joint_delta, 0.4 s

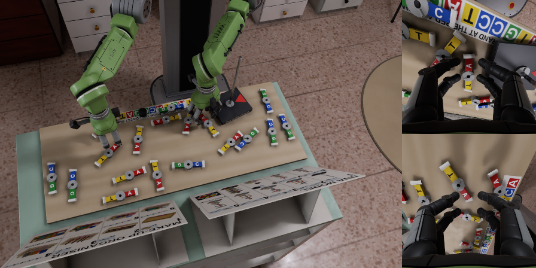R joints 32 12 30 49 144 114 -76, 492 -440 78, -1 5 -100, -99 -12 0, 33, tips 19 -25 146, 18 24 147, -18 24 147, -18 -24 147. L joints -41 26 2 61 144 106 115, 464 -117 44, 4 2 -100, -32 95 1, 32, tips 18 24 146, 18 -24 146, -18 -24 147, -18 24 147. Torso joints 835. Base. Camera 1078 -366 1063, -46 19 -87, 27 96 6

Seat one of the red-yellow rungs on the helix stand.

R500500500500500500500499t500501499i500501501m500500500r500500500 L501514482472521455522501t500500500i500500500m500501500r500500500 B500500500
